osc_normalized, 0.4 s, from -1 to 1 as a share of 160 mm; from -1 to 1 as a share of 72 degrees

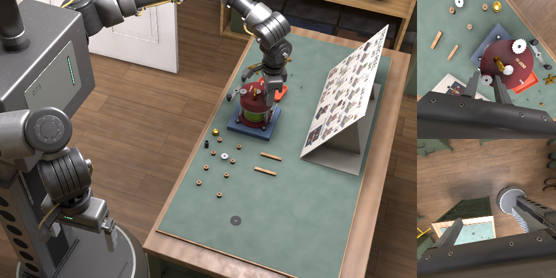R 440 -371 458, 0 0 -100, -99 -10 0, 110. L 595 440 160, -1 0 -100, -48 88 0, 32. Base. Camera 868 -813 1418, -23 61 -76, 93 37 2

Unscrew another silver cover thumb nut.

[0.000, 0.000, 0.000, 0.000, 0.000, 0.000, -1.00, -0.003, 0.001, 0.000, -0.001, -0.001, -0.696, 0.42, 0.000, 0.000, 0.000]
